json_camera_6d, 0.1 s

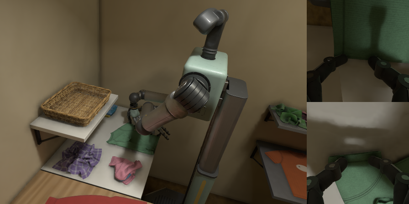R -160 169 1595, -10 85 51, 73 42 -55, 31, tips 0 -25 145, 23 101 131, 0 24 147, -23 103 129. L 10 238 1520, -5 75 66, -96 -21 16, 31, tips 0 25 145, 23 -102 129, 0 -24 146, -23 -102 129. Base. Camera 1833, 13 -84 -53
{"right": {"position": [-0.160, 0.169, 1.595], "rotation": [0.680, -0.319, 0.660, 0.726, 0.416, -0.548], "gripper": 0.031, "thumb": [0.000, -0.025, 0.145], "index": [0.023, 0.101, 0.131], "middle": [0.000, 0.024, 0.147], "ring": [-0.023, 0.103, 0.129]}, "left": {"position": [0.010, 0.238, 1.520], "rotation": [-0.257, 0.631, -0.732, -0.965, -0.210, 0.158], "gripper": 0.031, "thumb": [0.000, 0.025, 0.145], "index": [0.023, -0.102, 0.129], "middle": [0.000, -0.024, 0.146], "ring": [-0.023, -0.102, 0.129]}, "base": [0.000, 0.000, 0.000]}

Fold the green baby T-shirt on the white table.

{"right": {"position": [-0.161, 0.169, 1.596], "rotation": [0.680, -0.319, 0.660, 0.726, 0.414, -0.548], "gripper": 0.032, "thumb": [0.000, -0.025, 0.145], "index": [0.023, 0.103, 0.129], "middle": [0.000, 0.024, 0.147], "ring": [-0.023, 0.102, 0.128]}, "left": {"position": [0.008, 0.239, 1.520], "rotation": [-0.258, 0.635, -0.728, -0.965, -0.211, 0.158], "gripper": 0.032, "thumb": [0.000, 0.026, 0.145], "index": [0.023, -0.102, 0.129], "middle": [0.000, -0.024, 0.146], "ring": [-0.023, -0.102, 0.129]}, "base": [0.000, 0.000, 0.000]}
